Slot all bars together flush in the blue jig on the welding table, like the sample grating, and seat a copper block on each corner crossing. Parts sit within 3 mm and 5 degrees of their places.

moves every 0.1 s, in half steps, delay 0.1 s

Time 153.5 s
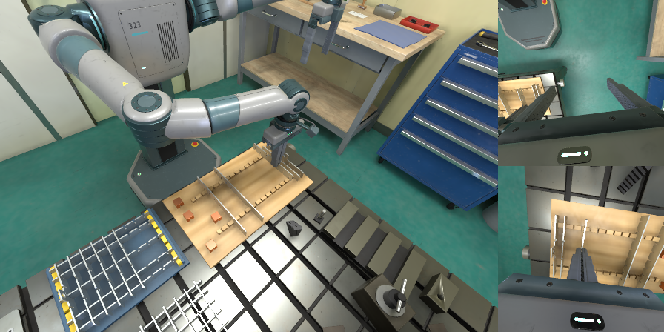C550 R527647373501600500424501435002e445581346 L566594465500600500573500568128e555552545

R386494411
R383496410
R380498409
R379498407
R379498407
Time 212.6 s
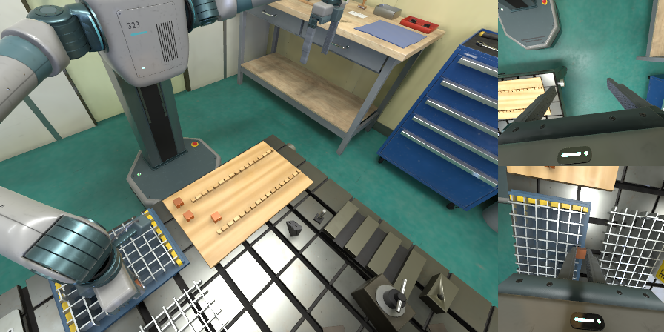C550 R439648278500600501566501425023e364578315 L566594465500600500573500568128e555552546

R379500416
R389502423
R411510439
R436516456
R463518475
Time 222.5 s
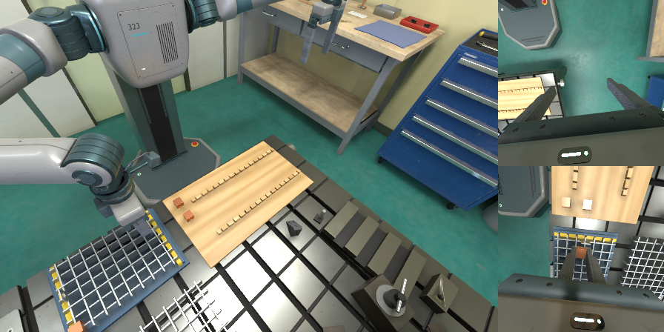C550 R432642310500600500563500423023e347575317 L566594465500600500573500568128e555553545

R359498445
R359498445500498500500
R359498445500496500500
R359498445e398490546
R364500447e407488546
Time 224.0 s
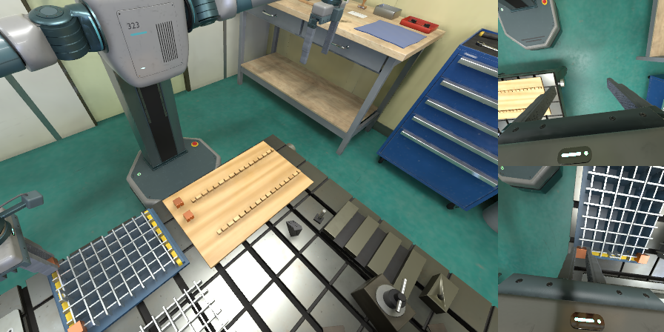C550 R386651292500600500566500425023e312575332 L566594465500600500573500568128e555552545

hold
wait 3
R501498502
R503498501
hold
hold
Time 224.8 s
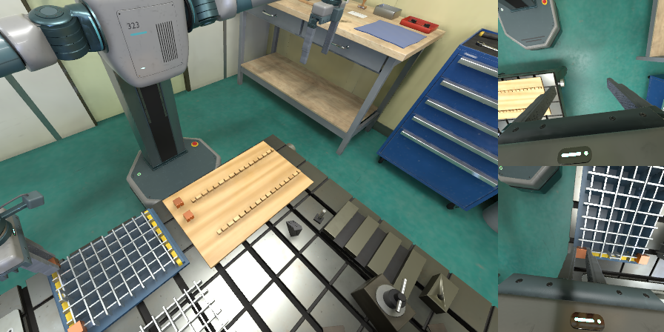C550 R387651292501600500566500425023e312575332 L566594465500600500573500568128e555552545

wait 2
R498500501
R498504501501500502500
R498508501
R500512500
R500512500
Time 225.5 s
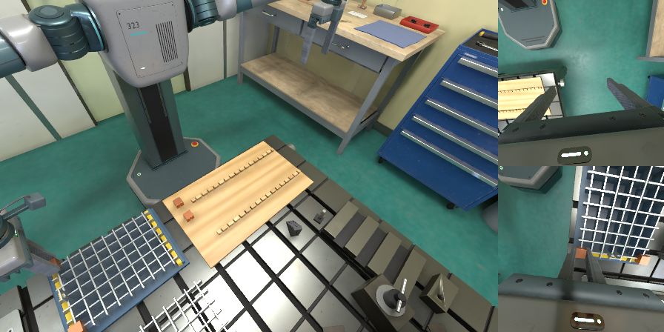C550 R387653292500600500566500425023e312575332 L566594465500600500573500568128e555552545

R499514503500500500513
hold
hold
hold
hold
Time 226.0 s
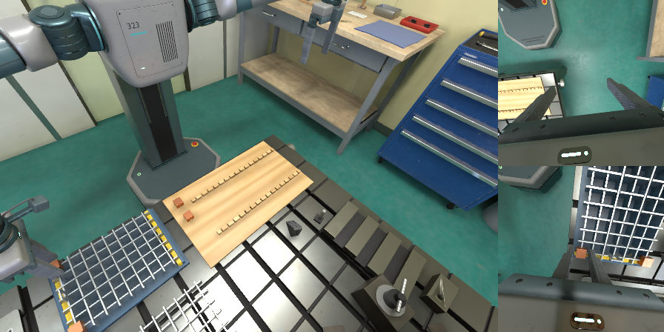C550 R387655292500600500566501425036e313576332 L566594465500600500573500568128e555552545

R500498500
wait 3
R499488503
R501476502
R504460505
R516452511
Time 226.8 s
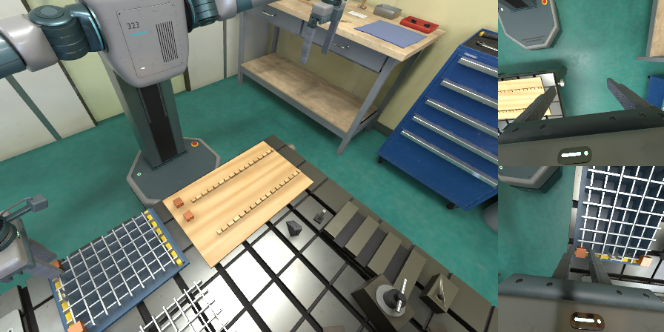C550 R387652292500600500566500425036e312575332 L566594465500600500573500568128e555552545

R542454525
R573464540
R599478554e564496462
R616488564e580500458
R625494569
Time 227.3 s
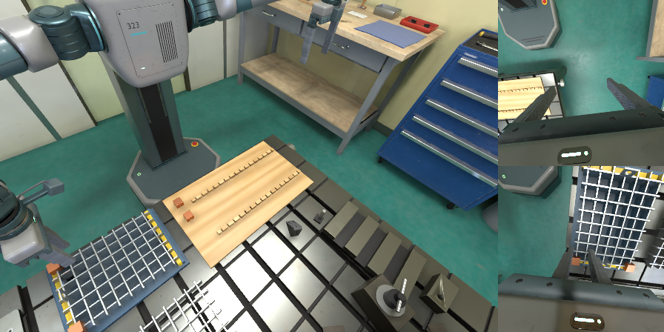C550 R401646299500600500566500425036e321575327 L566594465500600500573500568128e555552545

R629496572
R629498573
R631498573
R631498573
R631498573
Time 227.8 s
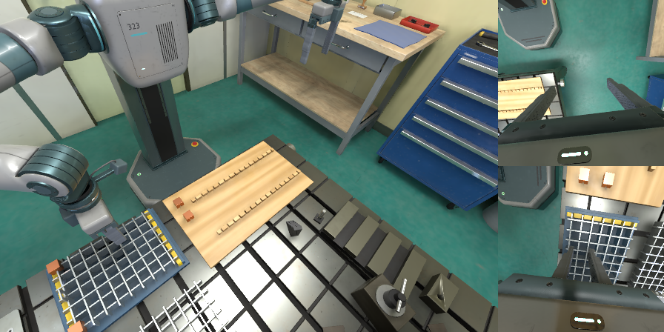C550 R424646311499600500566501425036e337576320 L566594465500600500573500568128e555552545

R631498573
R631498573e634504481
R626500571
R619502565
R597512555
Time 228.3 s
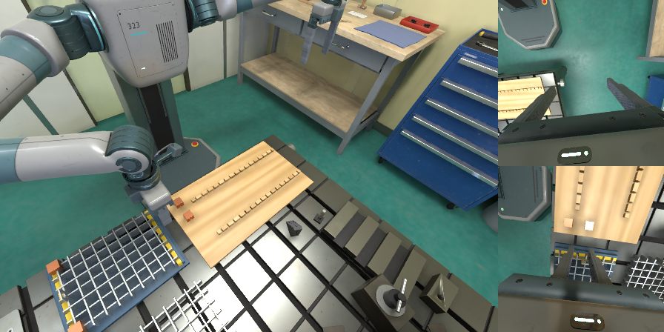C550 R451646326499600500566501425036e367578315 L566594465500600500573500568128e555552545

R573520542
R543530527
R521538513
R507542506
R501542502
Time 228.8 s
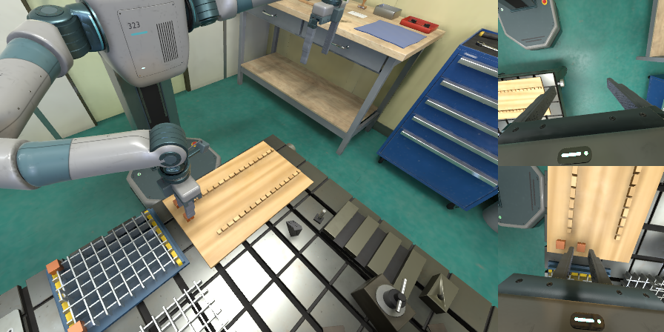C550 R461651331499600500566501425036e378581315 L566594465500600500573500568128e555552545

R498532501
R498522501499500498500
hold
hold
hold
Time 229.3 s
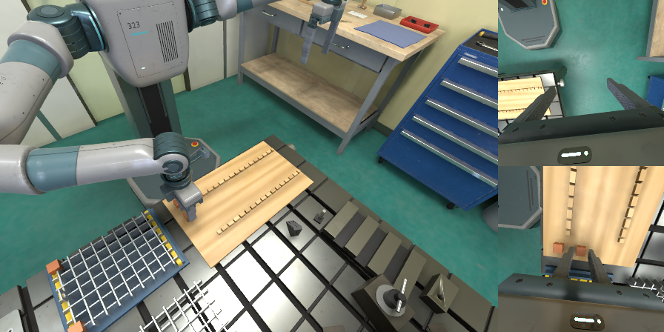C550 R461656331500600500566500425036e378584316 L566594465500600500573500568128e555552546

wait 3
R497498499
hold
hold
R496506500
R496512500
R496520500
R497520499
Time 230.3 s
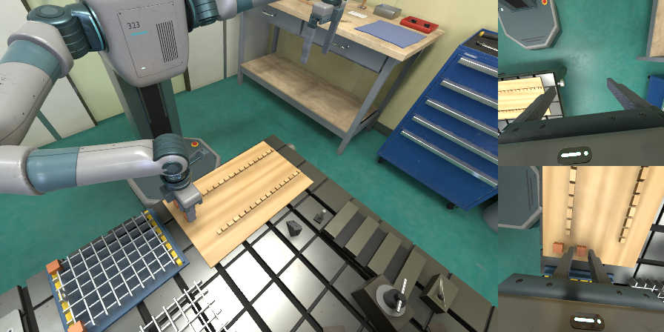C550 R461658331500600500566500425036e377585316 L566594465500600500573500568128e555552545

hold
R498508501
hold
R498500501500500500464
hold
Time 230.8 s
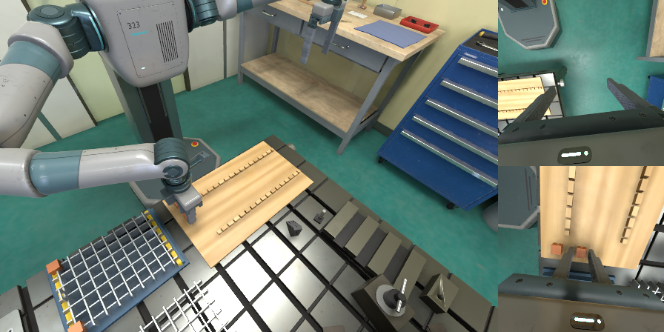C550 R461660331500600500566500425023e377586316 L566594465500600500573500568128e555552545

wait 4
R498488501
R497476499
R496452491
R495434478
R492432453
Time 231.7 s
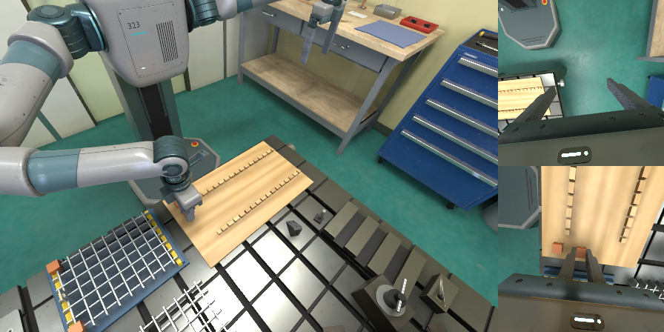C550 R461656330500600500566500425023e377583316 L566594465500600500573500568128e555552545

R489442426
R484464395e483472497
R482480377
R481494370
R482500377
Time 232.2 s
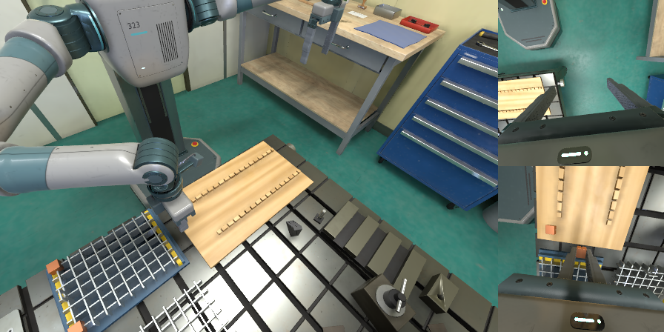C550 R459648314500600501566501425023e373578315 L566594465500600500573500568128e555552545

R484510402
R488516429
R493518459
R495514480
hold
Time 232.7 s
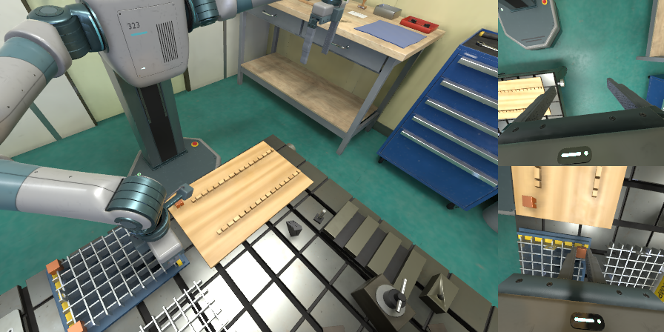C550 R457650297500600501566501425023e373579315 L566594465500600500573500568128e555552545

hold
R498500501
hold
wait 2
R498502501
R497504499
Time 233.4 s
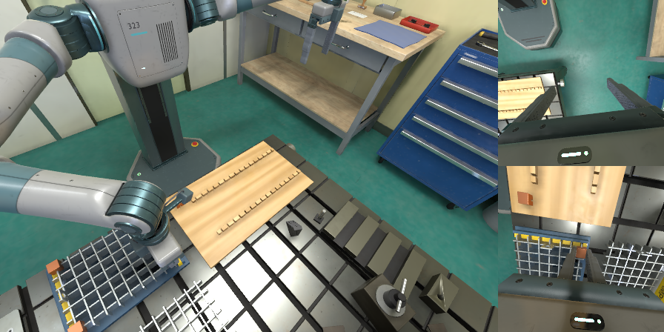C550 R456651297500600500566500425023e373580315 L566594465500600500573500568128e555552545

R497508499
R497508499
R498510501
R498510501
R498510501
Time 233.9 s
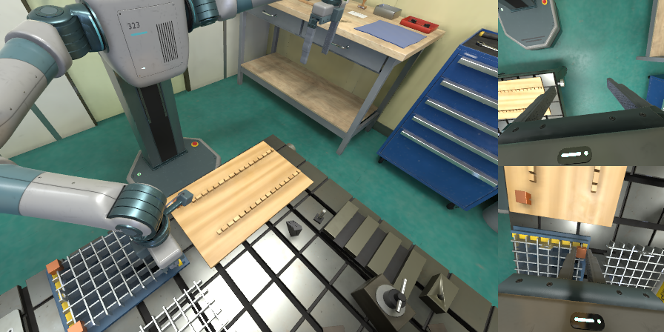C550 R456653297500600500566500425023e373581315 L566594465500600500573500568128e555552545

R498510501500500500513
R498508501
hold
hold
hold
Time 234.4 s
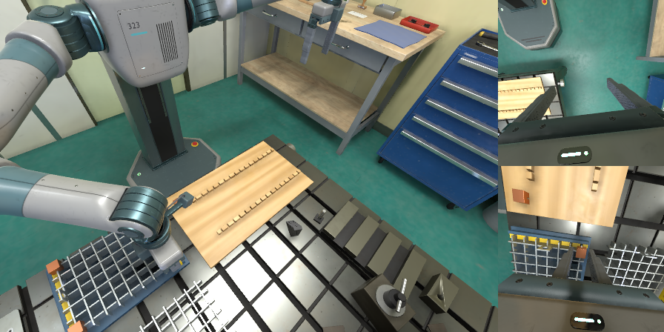C550 R456655297500600500566500425036e373581315 L566594465500600500573500568128e555552545

R498498501
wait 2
R498488501
R498478501
R497462508
R495452518
R491454543
R489462573
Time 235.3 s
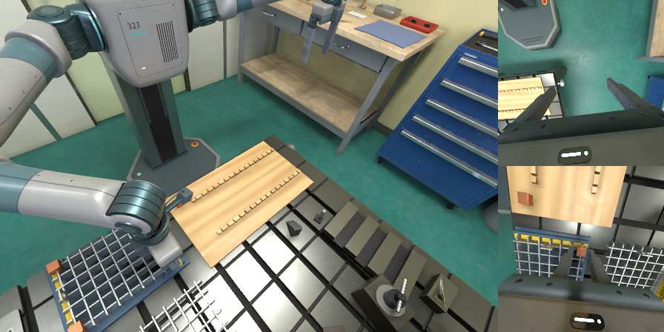C550 R456650298500600500566500425036e372579315 L566594465500600500573500568128e555552545

R486476605
R484488626
R481494638
R481498642e491502500
R482500640e504502500
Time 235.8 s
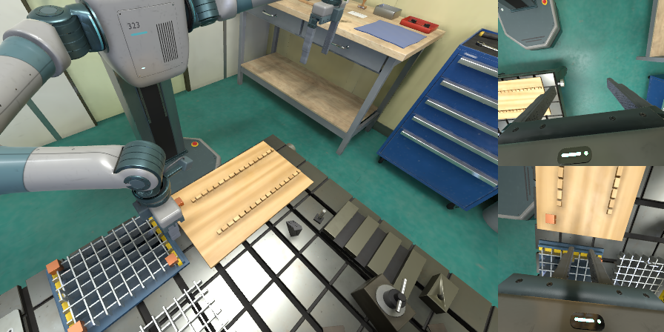C550 R454646319500600499566500425036e368578315 L566594465500600500573500568128e555552545

R482504631e506504499
R486514605
R489524577
R493534547
R495540524
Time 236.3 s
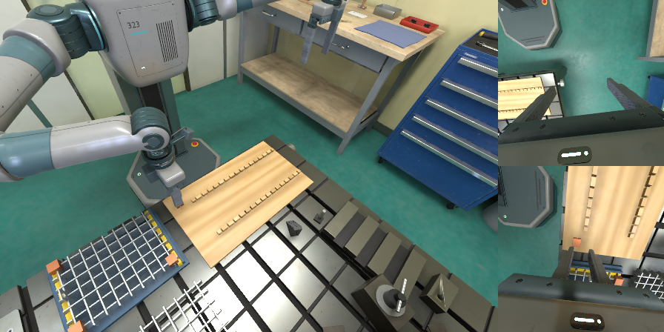C550 R451648339500600499566500425036e370579315 L566594465500600500573500568128e555552545

R496542511
R497538503
R497530503
R498520501
R498510501
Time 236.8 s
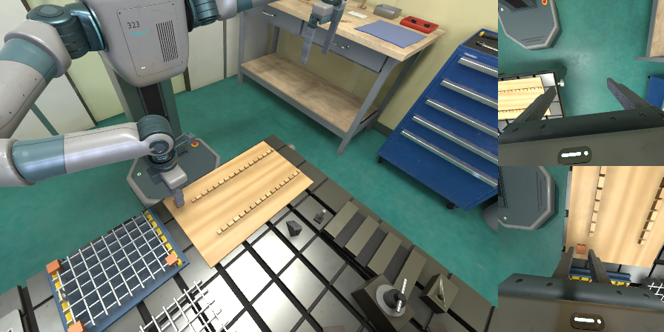C550 R451656342500600500566500425036e370584316 L566594465500600500573500568128e555552545

hold
R498502501
hold
hold
hold
R498504501
